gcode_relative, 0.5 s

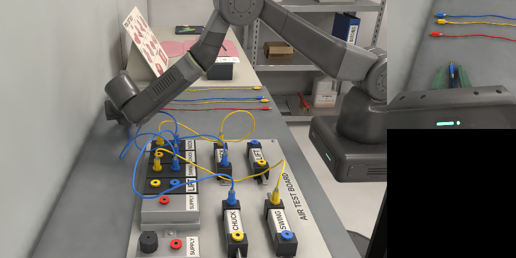R 761 -129 20, 13 -70 -70, -98 -18 0, 27. Base. Camera 571 898 524, -2 -88 -47, -100 2 0

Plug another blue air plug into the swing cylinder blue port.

G91 G1 X-0.2 Y0.2 Z-2.8 A0.0 B0.1 C0.1 S0.3
